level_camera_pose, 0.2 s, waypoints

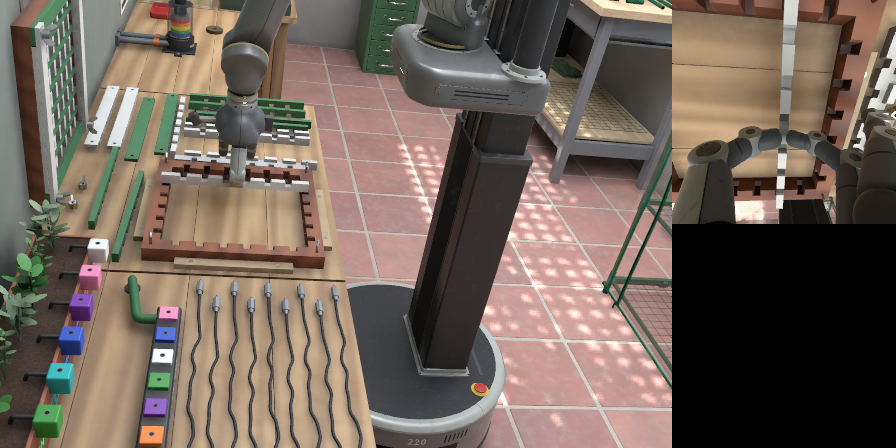R -109 766 1335, -1 100 6, -11 -6 99, 5, tips 0 -15 158, 30 107 171, 0 13 160, -30 105 171. Base. Camera 1600, 7 54 84, 99 -13 0
R473692584499600506489494599005t500500500i500500500m500500500r500500500 B500500500

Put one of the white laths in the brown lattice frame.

R474693584500600504489496599000t500503499m500496498
